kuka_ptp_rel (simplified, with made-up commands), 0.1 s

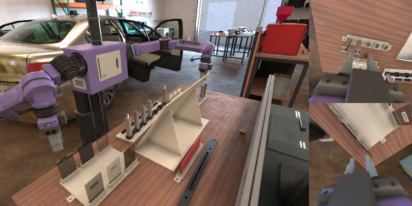R joints 142 118 58 122 -38 -152 17, 320 -500 150, 0 0 -100, 81 -58 0, 30. L joints 104 52 75 70 -46 -109 47, 593 390 157, 0 0 -100, -9 -100 1, 40. Torso joints 790. Base. Camera 837 -738 537, -43 78 -45, 88 48 -1

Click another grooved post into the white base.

L: PTP_REL {A1 -0.02, A2 -0.01, A3 -0.11, A4 -0.31, A5 0.01, A6 0.10, A7 -0.37}
